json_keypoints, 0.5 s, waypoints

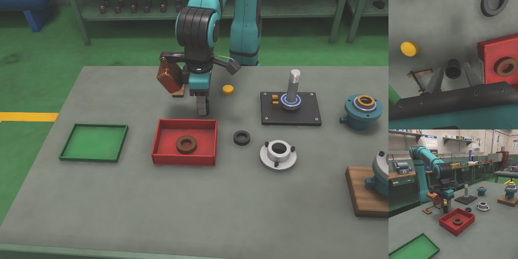R 505 -79 34, 0 0 -100, 100 7 0, 50. Camera 1178 55 662, -67 -16 -73, -16 98 -7
{"arm": {"points": [505.3, -79.5, 154.4, 470.2, -81.8, 34.4, 540.3, -77.2, 34.4]}}

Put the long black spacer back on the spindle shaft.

{"arm": {"points": [505.2, -79.6, 152.7, 495.2, -80.2, 32.7, 515.2, -78.9, 32.7]}}
